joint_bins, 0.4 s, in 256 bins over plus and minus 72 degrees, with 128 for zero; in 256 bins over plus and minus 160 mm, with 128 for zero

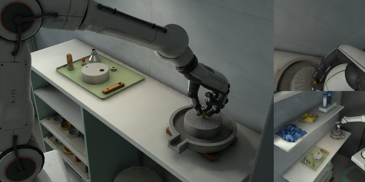R joints -5 4 113 -33 34 28, 643 26 120, 1 0 -100, 97 -24 1, 10, tips 21 50 177, 34 82 179, 9 81 178, -14 58 88, -31 56 80. Torso joints 452. Camera 92 -652 728, 35 77 -53, 91 -42 0

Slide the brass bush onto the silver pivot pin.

128 129 129 127 126 131 0 128 128 128 128 128 128 128 128 128 128 128 128 128 128 128 128
